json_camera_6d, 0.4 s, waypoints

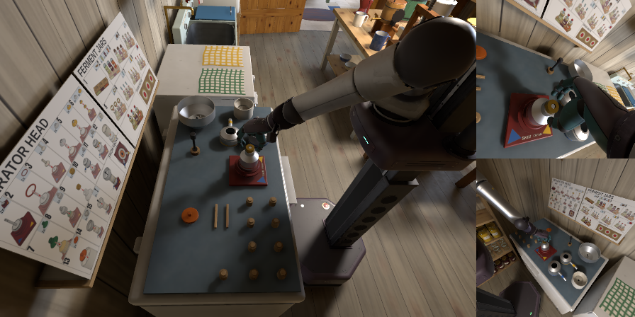R 44 -43 872, -7 63 78, -88 -40 24, 46, tips 10 17 124, 25 78 126, 6 78 125, -10 42 58, -21 40 52. Base. Camera 801, 4 -64 -77
{"arm": {"position": [0.044, -0.043, 0.872], "rotation": [-0.461, 0.670, -0.582, -0.885, -0.399, 0.241], "gripper": 0.046, "thumb": [0.010, 0.017, 0.124], "index": [0.025, 0.078, 0.126], "middle": [0.006, 0.078, 0.125], "ring": [-0.010, 0.042, 0.058], "little": [-0.021, 0.040, 0.052]}, "base": [0.000, 0.000, 0.000]}

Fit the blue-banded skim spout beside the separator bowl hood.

{"arm": {"position": [0.050, -0.071, 0.863], "rotation": [-0.461, 0.671, -0.581, -0.884, -0.399, 0.242], "gripper": 0.096, "thumb": [0.014, -0.013, 0.123], "index": [0.024, 0.105, 0.124], "middle": [0.006, 0.106, 0.125], "ring": [-0.010, 0.041, 0.062], "little": [-0.021, 0.039, 0.059]}, "base": [0.000, -0.001, 0.000]}
